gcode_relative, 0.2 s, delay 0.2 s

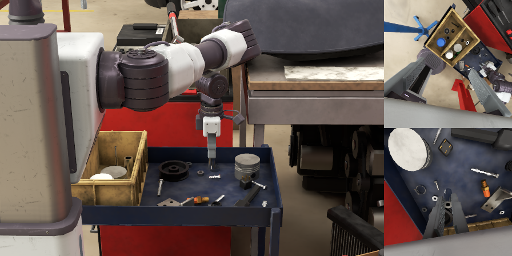R 577 -344 90, 1 -1 -100, -100 0 -1, 15. L 510 40 549, 0 0 -100, 45 -89 0, 104. Camera -1102 -351 911, 92 4 -40, 3 -100 -1

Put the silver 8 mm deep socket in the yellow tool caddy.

T1 G91 G1 X-12.0 Y17.9 Z34.6 A0.0 B0.0 C0.0 S6.0
